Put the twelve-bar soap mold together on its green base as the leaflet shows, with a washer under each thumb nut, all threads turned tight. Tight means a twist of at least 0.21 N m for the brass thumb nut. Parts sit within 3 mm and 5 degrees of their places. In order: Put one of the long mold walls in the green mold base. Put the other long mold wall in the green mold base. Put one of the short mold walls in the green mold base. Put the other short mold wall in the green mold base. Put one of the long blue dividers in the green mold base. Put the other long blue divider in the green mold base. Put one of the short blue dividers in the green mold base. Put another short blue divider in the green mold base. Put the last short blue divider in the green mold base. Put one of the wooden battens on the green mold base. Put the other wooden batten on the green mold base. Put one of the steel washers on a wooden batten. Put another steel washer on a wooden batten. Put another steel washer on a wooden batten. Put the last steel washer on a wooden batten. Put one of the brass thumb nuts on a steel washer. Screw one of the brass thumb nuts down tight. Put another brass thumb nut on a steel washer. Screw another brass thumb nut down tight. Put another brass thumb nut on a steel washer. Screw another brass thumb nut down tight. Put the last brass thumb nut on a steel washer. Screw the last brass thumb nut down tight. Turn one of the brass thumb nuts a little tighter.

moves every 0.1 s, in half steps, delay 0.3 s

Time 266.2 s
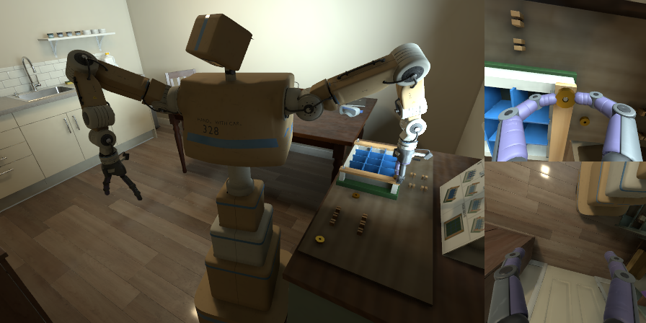C529 R378639448500600500596500471126t500426646i500574647e361530483 L647651469500600500442501419023t500521629i500481630e617537449

L499496502500612500500
L499498502499572502500
L499498502499528502500
hold
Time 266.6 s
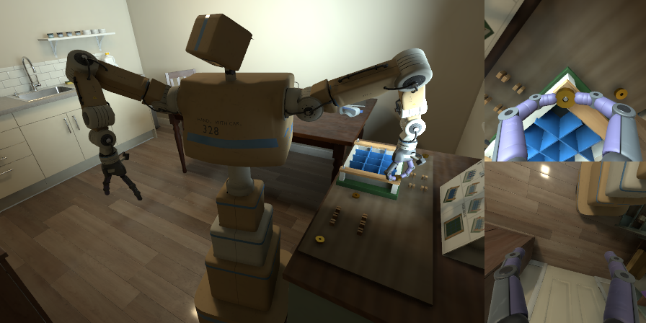C529 R378639448500600500596500471126t500426646i500574647e361530483 L647651469501600501400501491023t500521629i500481630e617540444

hold
L499496502500498500500t500491496i500514494
L499496502500488500500t500497498i500505498
L499498502500450500500t500501500i500499500
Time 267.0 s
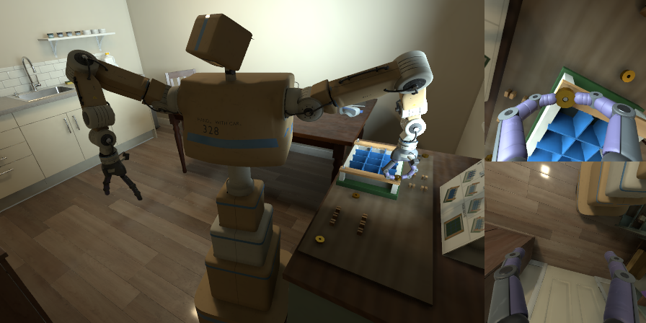C529 R378639448500600500596500471126t500426646i500574647e361530483 L647652469500600500400500503023t500520629i500481630e618541444

L499498502500408500500t500503500i500497500
L499498504498386499500t500505500i500496500
L499496504499380497500t500506500i500494500
L499496502501382498500t500503500i500496500
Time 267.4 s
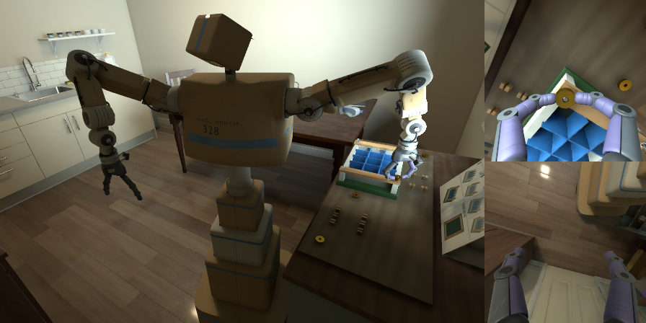C529 R378639448500600500596500471126t500426646i500574647e361530483 L647652469500600500405500469026t500522629i500479630e618540445

L497496501500378500500t500501501e498482528
L499498502500380500500
L498498503500380500500
L501496503500380500500
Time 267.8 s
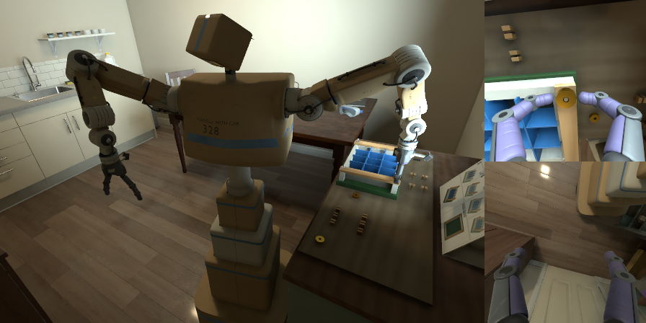C529 R378639448500600500596500471126t500426646i500574647e361530483 L647651469500600500462500407036t500527629i500474630e617536450

L499498502500380500500
L499498502501380498500
L499498502501380498500
L499496502500378500500
